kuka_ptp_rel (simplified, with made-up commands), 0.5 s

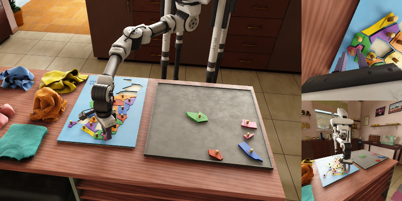R joints 31 92 -105 46 -78 80 46, 923 -104 813, 1 0 -100, -52 -85 0, 28. Torso joints 604. Base. Camera 1534 376 1631, -70 -32 -64, -41 91 1

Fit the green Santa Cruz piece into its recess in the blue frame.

PTP_REL {A1 6.97, A2 5.88, A3 1.15, A4 26.33, A5 0.30, A6 -1.02, A7 16.25}
